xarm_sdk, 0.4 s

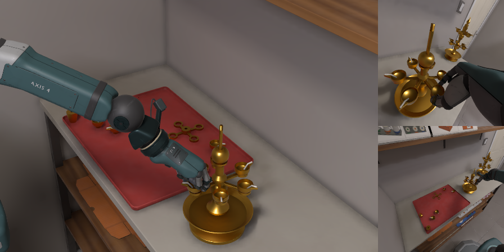R 503 -353 158, 34 16 -93, 36 -93 -3, 18, tips 15 23 124, 16 69 125, 6 45 63. Base. Camera -29 -1129 930, 46 70 -55, 83 -55 0
arm.set_servo_cartesian([502.9, -353.3, 158.1, -178.3, -21.9, 20.5])
arm.set_gripper_position(161)
arm.move_thumb(15.2, 23.5, 124.0)
arm.move_index(15.5, 68.6, 125.0)
arm.move_middle(6.4, 44.7, 62.7)
base.move(0.0, 0.0, 0.0)

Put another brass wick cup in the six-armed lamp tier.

arm.set_servo_cartesian([506.9, -334.2, 155.7, -178.4, -21.9, 22.5])
arm.set_gripper_position(26)
arm.move_thumb(16.3, 32.1, 122.5)
arm.move_index(16.5, 59.9, 123.2)
arm.move_middle(6.4, 44.2, 63.0)
base.move(0.1, 0.0, 0.0)
